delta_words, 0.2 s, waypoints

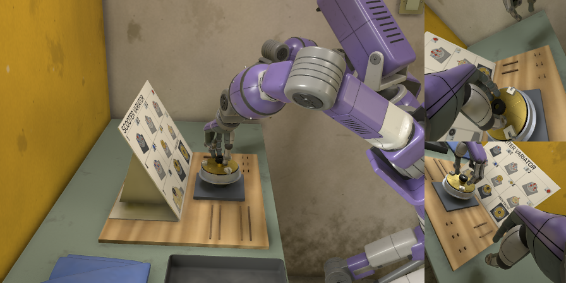R 124 508 1380, -1 100 0, -88 -1 -48, 14, tips 15 26 125, 15 67 125, 6 43 75, -10 40 66. L 36 543 1133, 0 100 0, 44 0 -90, 38, tips 15 -20 125, 24 -73 126, 6 -73 125, -10 -40 66. Base. Camera 657, 1 40 92, 100 -2 0

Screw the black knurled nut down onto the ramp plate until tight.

R down 1 cw 1t501500500i500500501m500500499r500500500 L right 1 near 1 ccw 12 open 1t500500500i500499500m500500500r500500500 B500500500
